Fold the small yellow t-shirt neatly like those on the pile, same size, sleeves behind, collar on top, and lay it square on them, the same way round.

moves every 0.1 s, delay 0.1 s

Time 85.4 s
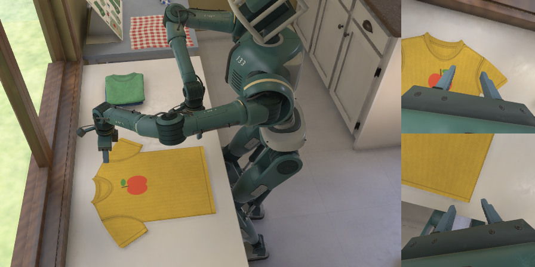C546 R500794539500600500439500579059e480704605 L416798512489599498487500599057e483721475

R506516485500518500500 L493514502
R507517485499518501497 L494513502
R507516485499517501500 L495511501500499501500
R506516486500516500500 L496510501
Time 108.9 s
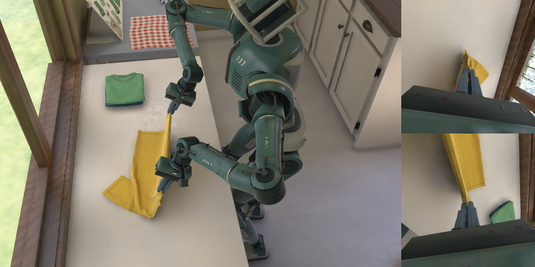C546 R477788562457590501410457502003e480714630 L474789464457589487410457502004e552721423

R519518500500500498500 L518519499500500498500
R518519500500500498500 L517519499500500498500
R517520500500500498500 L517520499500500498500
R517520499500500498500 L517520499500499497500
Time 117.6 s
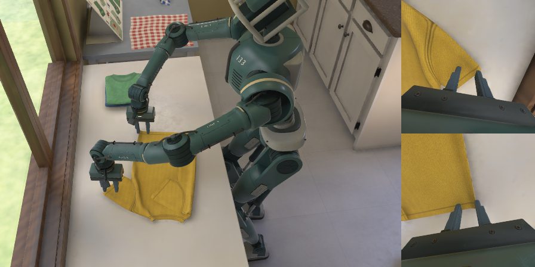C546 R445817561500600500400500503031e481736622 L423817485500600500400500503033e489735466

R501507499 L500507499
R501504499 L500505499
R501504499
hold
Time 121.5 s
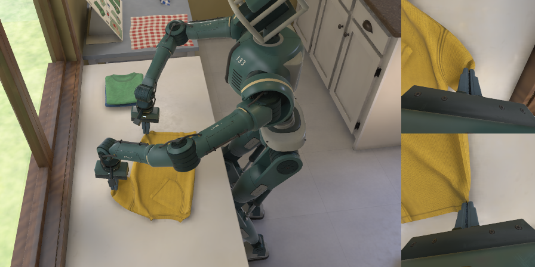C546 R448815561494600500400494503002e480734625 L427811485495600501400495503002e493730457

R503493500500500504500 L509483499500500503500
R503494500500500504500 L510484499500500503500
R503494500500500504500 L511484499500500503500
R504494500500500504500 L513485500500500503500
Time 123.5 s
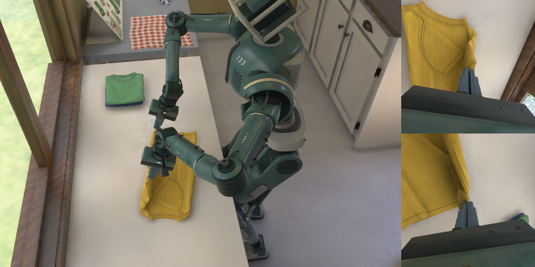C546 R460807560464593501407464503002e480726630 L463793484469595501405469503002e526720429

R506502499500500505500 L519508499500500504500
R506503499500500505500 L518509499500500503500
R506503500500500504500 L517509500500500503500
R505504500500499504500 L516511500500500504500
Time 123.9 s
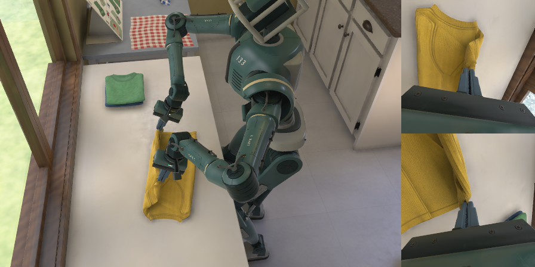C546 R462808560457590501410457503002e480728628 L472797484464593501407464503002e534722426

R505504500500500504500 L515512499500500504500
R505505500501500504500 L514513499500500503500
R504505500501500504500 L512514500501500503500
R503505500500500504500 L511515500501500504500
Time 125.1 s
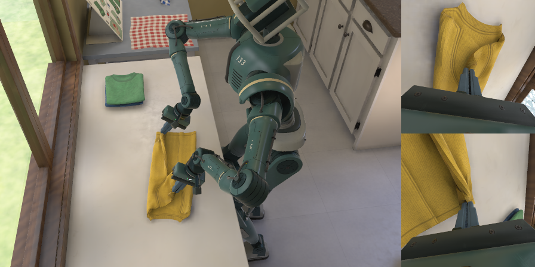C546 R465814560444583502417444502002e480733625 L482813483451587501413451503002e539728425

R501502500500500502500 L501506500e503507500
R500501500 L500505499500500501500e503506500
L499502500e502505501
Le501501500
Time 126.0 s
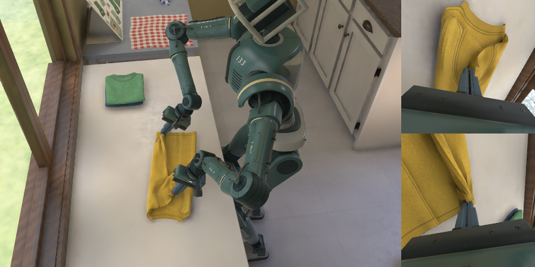C546 R465815560443582501418443502002e481734624 L482815483450587501414450503002e540730425

R498499500 L496491499500500499500
R498498499 L495490499500500498500
R498498499 L494489499
R498499500 L494491499500500498500
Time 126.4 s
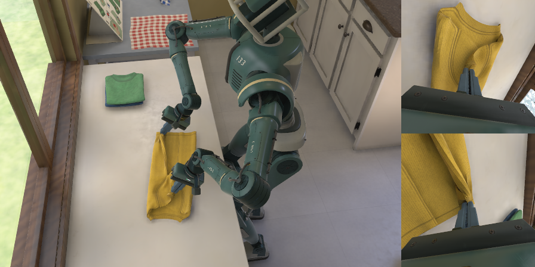C546 R465814560443582502418443502002e480734624 L481812483451587501413451503002e540729425

R498500500 L494495499
L493499499500500499500
R499500499 L493501499
R499500499 L494501498500500499500
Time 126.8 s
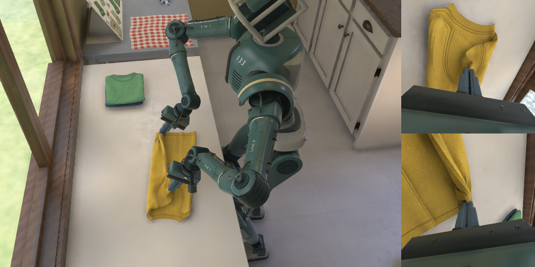C546 R464814560443582502418443502002e480734625 L478810483453588501412453502002e540728425

L496502498
R499501500 L497503500
R500501500 L499505500
L501507500
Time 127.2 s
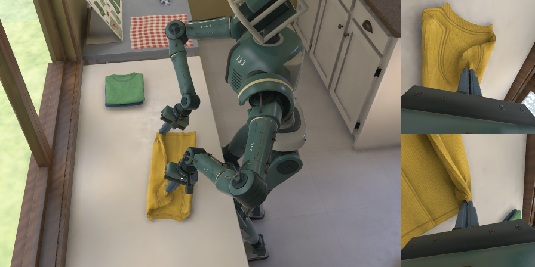C546 R464814560443582501418443502002e480734624 L476811482454589501411454502002e538729425

R501501500 L503508500
R501502500 L503508501
L503507501
R501501500 L502505500
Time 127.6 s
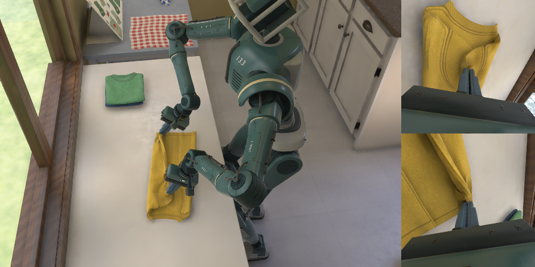C546 R464814560443582501418443502002e480734624 L477814482454589501411454502002e538730426

hold
hold
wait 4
L502499500
R501499500 L504498500
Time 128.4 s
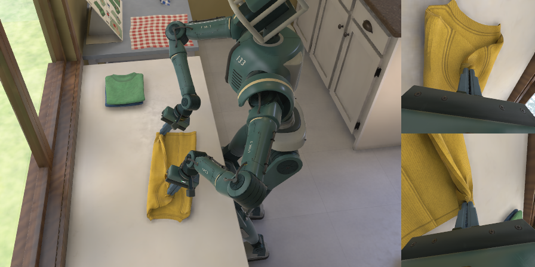C546 R464815560443582501418443502002e481734624 L477815482454589501411454502002e537730426

L506498501
R502499500 L508498501
R502500501 L508498501500500499500
R503500501 L508499501
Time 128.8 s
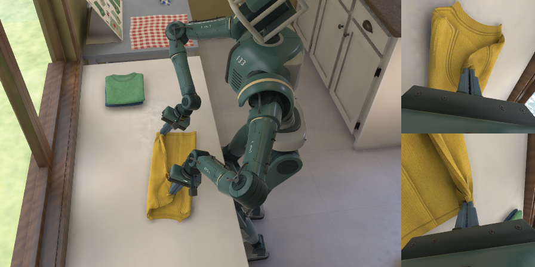C546 R465814560443582501418443502002e481734624 L480814483454589501411454503002e539730425

R503501500 L507501501500500499500
R503501500 L507503501
L506503500500500499500
R502500500 L505503500
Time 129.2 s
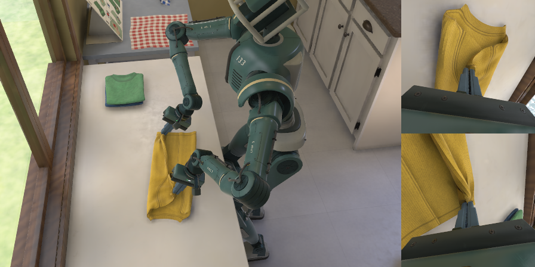C546 R466815560443582502418443502002e481735624 L483814483455589501411455502002e540730425

hold
hold
hold
R500500500500500500510 L500500500500500500510
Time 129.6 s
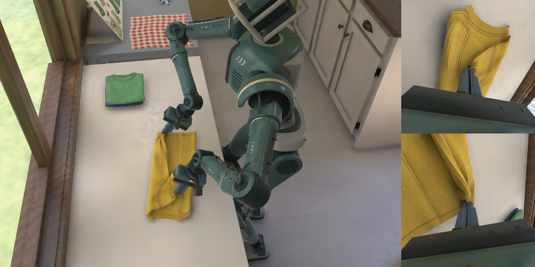C546 R467815560443582502418443502002e481735624 L484815483456590501410456503002e540730425

R500500500500500500505 L500500500500500500505
R500500500500500500506 L500499500500500499508
R501500500 L501499500
R501499500500500500510 L501499500500500499514
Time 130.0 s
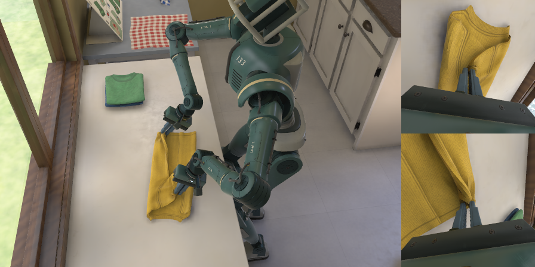C546 R467815560443582502418443502012e481735624 L484815483457590501410457503010e540730425

R501499499 L501499500
R501498499500500499508 L501498500500500498509
R502498500 L503498500
R503498500500500498509 L503498500500500497509
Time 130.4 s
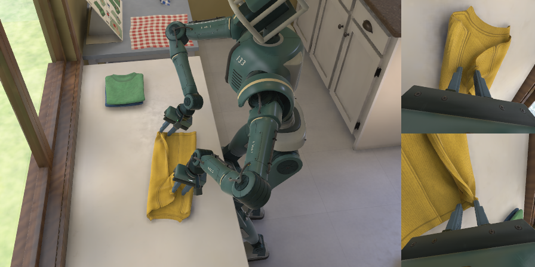C546 R467814560443582502418443502027e481735624 L485814483459591501409459503028e541729425

R504498500 L504498500500500497500
R505497500500500498500 L504497500499500497500
R508496500500500495500e499494502 L508496499499500495500
R511494499499500493503e499492502 L511494499500500493503
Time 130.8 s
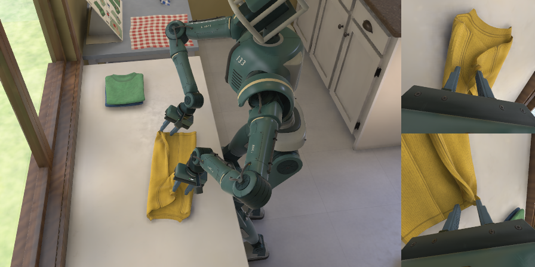C546 R469813560446584502416446502036e480734625 L487813483463593501407463503037e541729425

R513492498499500492500 L513492499500500492500
R513490499500500492500 L513490500500500492500
R512488501500500490500 L512488500499500491500
R510487502499501489500 L509486500499500491500
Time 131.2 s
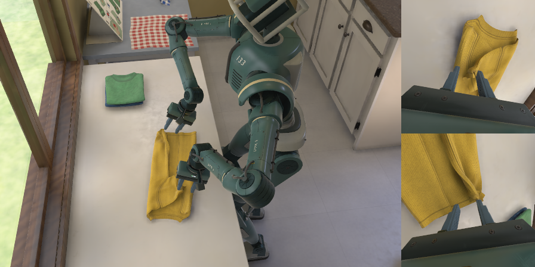C546 R475809560456590501410456502039e480731626 L492809483474597501403474502040e543727424

R508484503499501488500 L507483500500500491500
R507481503500500487500 L505481499500500491500
R506480503500500489500 L504481499499500492500
R504483502499500491500 L502483500499500494500
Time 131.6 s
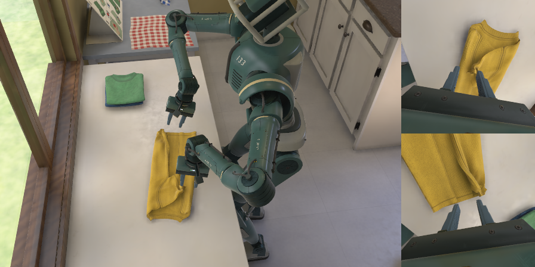C546 R478802561473596501404473502039e480726631 L495802483487599501401487503040e543725424

R502490501 L501490500
R500496501500500498500 L500497500500500499500
hold
hold
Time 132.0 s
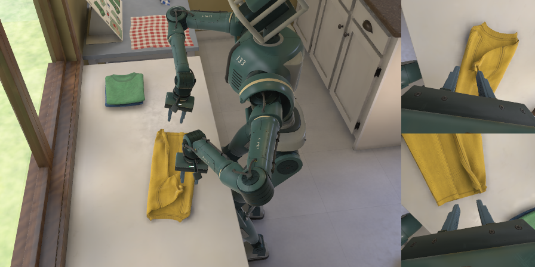C546 R479798562479598500402479502039e481723634 L496798483491600500400491503040e543724424

R498501500500503500500 L498500500500502500500
R496501500499506501497 L497500500499505501497
R494500500498509501500 L494500500499509501500
R492500500497511501497 L493500501498512502500
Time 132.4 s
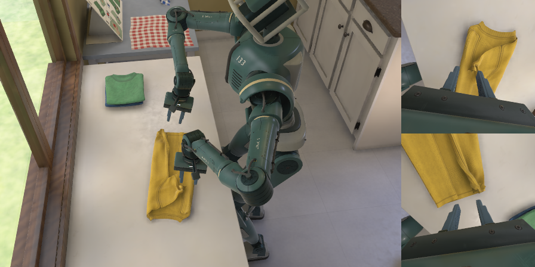C546 R478798561479598501403479508036e481723633 L495798483490600500401490508037e542724424

R491500499497514501500 L491500501498514503500
R490501499496516501500 L491501501498516503496
R489501499496516502500 L491501501497517502500
R489501500496515502495 L491501501497516502500
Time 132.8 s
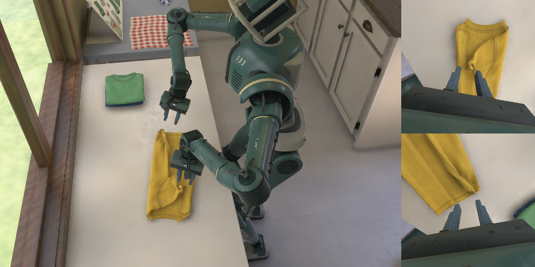C546 R474798561478597500407479530035e481725634 L491799483487599499405488530033e540725424

R489500500496516501500 L490501501498516503500e494498502
R489500499496516501500 L491501501498516503495
R489500499497516502500 L491501502498516503500
R489501499497516502496 L492501501497516503500
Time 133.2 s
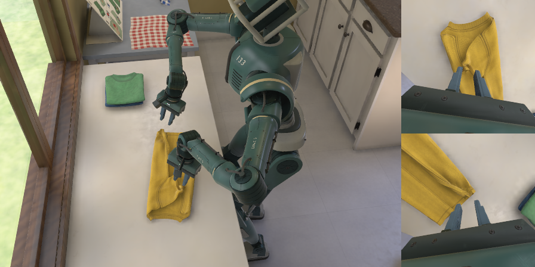C546 R468798561476597500419479555030e481728634 L487799484483598500417486554028e538724425

R489501499496516501500 L492501501497516503500
R489501499496515501500 L492501501498516502496
R488501499496515502500 L491502501497516502500
R488501499496515502496e500503498 L491502501496516503500
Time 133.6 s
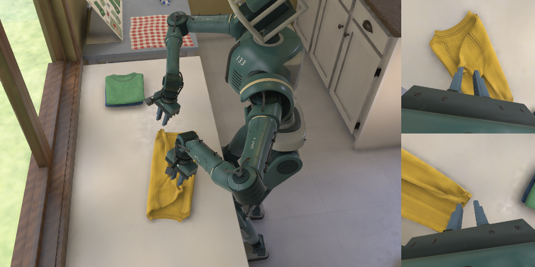C546 R464799560474597500432482571026e482729634 L483799484480598500431486571024e537725425

R487502499496516502500e500503499 L491503502496515503500
R486503498495515502500e500504497 L491503502496515503496
R485505498495515502500 L491504501496516504500
R485506498495515502495 L492505501496516504500
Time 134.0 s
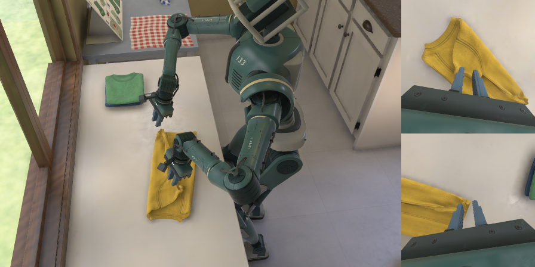C546 R458800560472596500451485586022e482731633 L479801485475597500450488586020e534725426

R486507498496515502500 L492507501496515503500
R487508498496515503500 L492507502496515503496
R489509499495516503500 L493507501496515503500
R492509499495515502497 L495508501496515503500
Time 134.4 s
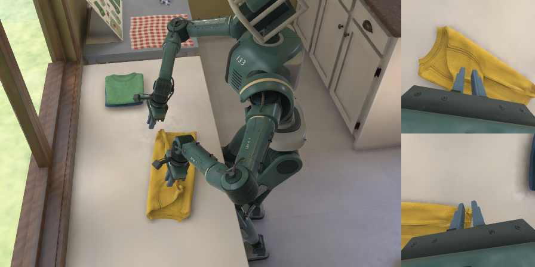C546 R453803559469595501472490595017e482734632 L476804485471596500472491596016e532726427

R495510499496514502500 L498510501496515503500
R499512499496513502500 L499512500496514503500
R502514500496512502500 L501515500496511502500
R503516500497510502500 L502516500497509502500e496502502
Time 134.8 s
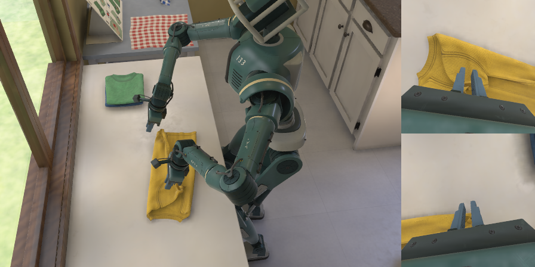C546 R451808558467594501493497600014e483739630 L475808485467594501493497600016e532728427

R504514500498507501500 L503514500498507501500
R504510499498504501500 L503510500498505501500
R504505500 L504506500
R505502500500501500500 L505502500
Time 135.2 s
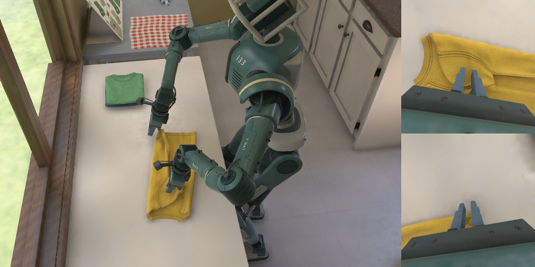C546 R452813558466594501502500600014e484743630 L476814485466594501503500600016e530729428

R507500500 L507501500
R510500499 L509501500500500499500
R511501500 L510501500
R511501500 L510501500
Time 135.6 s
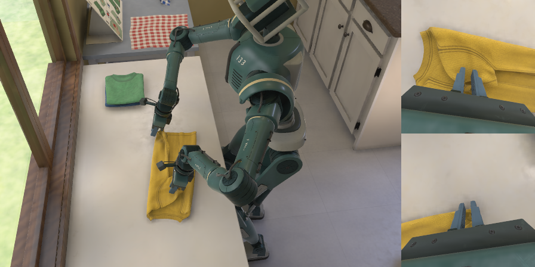C546 R456813558466594501503500600014e484744630 L479814485466594501503500600016e532729427

R512501499 L510501499
R512501499 L510501500500500499497
R512501499500500499500 L510502500500500498508
R512502500500500498500e500500502 L509502500
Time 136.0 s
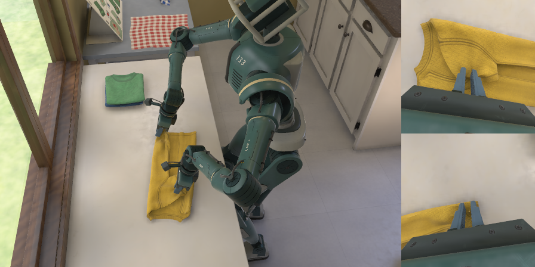C546 R461814558466594501503500600014e485745631 L484815485467595501503500600013e534729427

R513502500e500500502 L510501500500500498500
R513502499500500499500e500501500 L510501500500500498500
R513502499500500498500 L510501500500500498500
R513502499 L510502500500500497500
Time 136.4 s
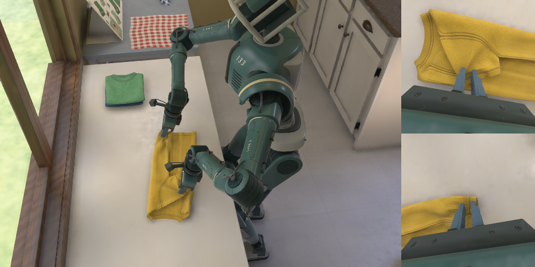C546 R466814558468595501503500600014e485745631 L488815485470595501503500600014e536729426

R514501500500500498500 L510502500500500497500
R515501499500500497500 L510501500500500497500
R515501499500500497500 L510500500500500497500
R516501499500500497500 L510500500500500497500
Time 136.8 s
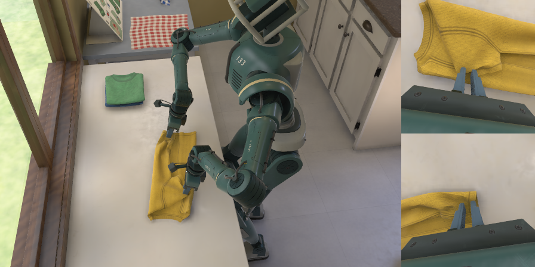C546 R472815557471596501503500600014e485747631 L492816486474597501503500600014e537729426

R514501500500500497500 L510500500499500497500
R511501500500500497500 L510499501499500497500
R507499499499500496500 L508498502500500497500
R503496499499500495500 L505496502500500496500
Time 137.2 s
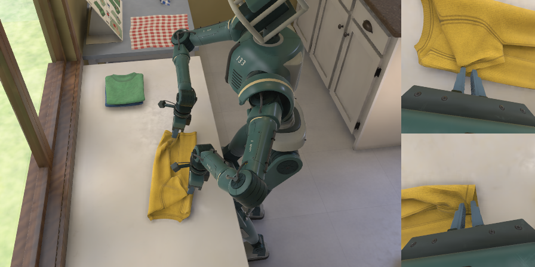C546 R478815557475597501503500600014e486748631 L497815486478598500503500600014e538729425

R500491501500500495500 L503490503500500496500
R498485502500500495500 L502485504500500496500
R497479503500500494500 L502480505500500496500
R496476503500500494500 L500477507500500497500
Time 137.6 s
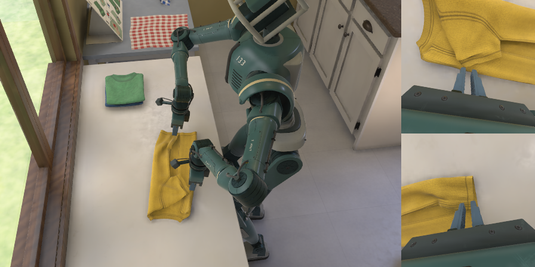C546 R478810558483599500503500600014e485746632 L498810487484599501502500600014e538728425

R497479503500500495500 L499479506500500497500
R497484502500500496500 L499484505
R498491501 L499491503
L500497501
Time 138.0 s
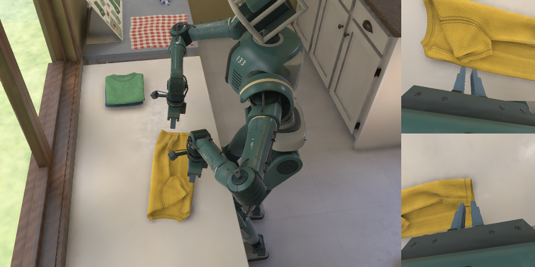C546 R476802559489599501502500600014e484742634 L497802490487599501502500600014e537726425

hold
R500500500
L500500501
R499500500 L500500504e493499503
R497500500499500499503 L500500508500500500503e488498504
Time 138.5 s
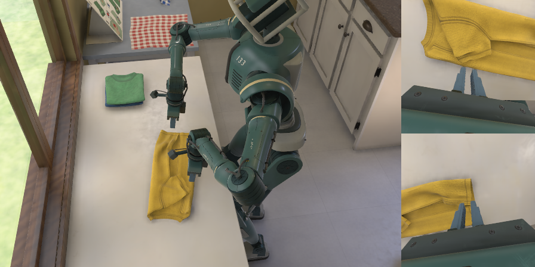C546 R476802559490599501502500600014e484741634 L498802490487599501502500600014e537726425

R495501499499500497500 L500499512e484500506
R493501499500501496503 L501499517500500500503e482505506
R492501499500500496500 L501499522500500501500e476507510
R491500499500500496503 L500499526
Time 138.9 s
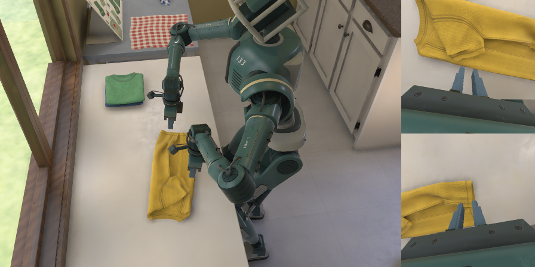C546 R474802559494600500503500600020e484741634 L498802496487599501502500600018e530726428

R491501499500500495500 L499499528500500501500
R491501498500500494503 L500500529500500501504
R492502498499500495500 L500500529500500502500
R494502499499500495503 L499499530
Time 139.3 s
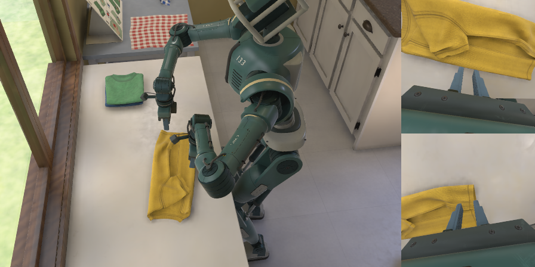C546 R470803558502600500503500600026e484741632 L497801510484599500502500600022e514731437

R495502500500500495500 L499499530500500501500
R496502500500500495500 L499500529500500501505
R498503499500500496500 L499501529
R499503499500500497503 L499501529501500501500e477508529
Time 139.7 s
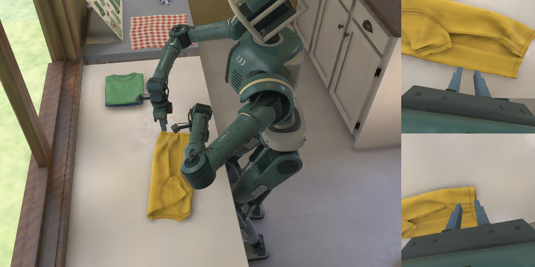C546 R468804558510600500503500600029e484742630 L497801523483599500502500600027e501736449

R499503500 L499503529e478506530
R499504500 L498504529500500501503
R499505500 L498505529500501501500
R499505500 L498507529
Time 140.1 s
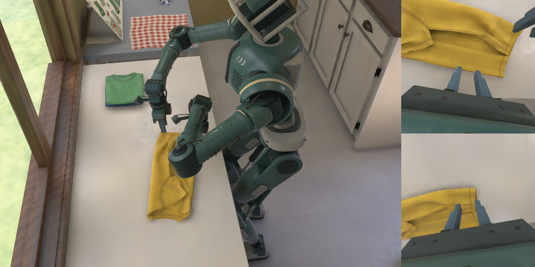C546 R468805557511599500502500600032e484743630 L496803535482598500503500600030e493740462

R499505500 L497509528500500501500
R500505500500500499503 L497509528500500501504
R500505500 L497509528
R500505500500500500503 L498510527501500501500
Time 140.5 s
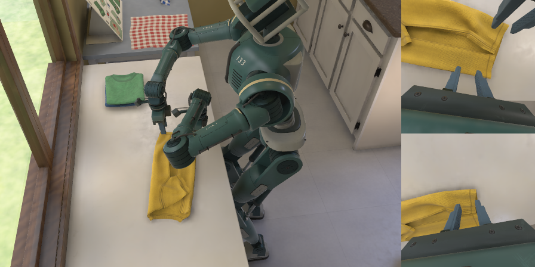C546 R468807557512599500503500600035e484744629 L494807547481598500503500600034e488745475

R500505500500500500500 L498509523
R500504500 L498508518500500501500e496504519
R500503500 L498506514
R500502500 L499504510500500501503
